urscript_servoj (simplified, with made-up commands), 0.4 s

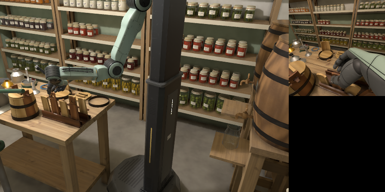R joints -66 19 83 -49 -110 143, 453 377 216, 56 13 -82, 19 -98 -2, 25, tips 19 34 149, 30 78 150, 8 78 150, -13 48 80. Torso joints 823. Base. Camera -713 1124 837, 49 -75 -45, -83 -56 3
servoj([-1.1536, 0.3295, 1.4407, -0.8581, -1.9282, 2.4979])
rq_move(200)
set_thumb([0.019, 0.034, 0.149])
set_index([0.030, 0.078, 0.150])
set_middle([0.008, 0.078, 0.150])
set_ring([-0.013, 0.048, 0.080])
set_torso([0.823])
set_base([0.000, 0.000, 0.0000])

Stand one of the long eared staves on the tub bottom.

servoj([-1.1572, 0.3210, 1.3892, -0.8410, -1.8900, 2.5481])
rq_move(235)
set_thumb([0.019, 0.041, 0.149])
set_index([0.030, 0.068, 0.150])
set_middle([0.008, 0.069, 0.149])
set_ring([-0.013, 0.048, 0.079])
set_base([0.000, 0.000, -0.0004])
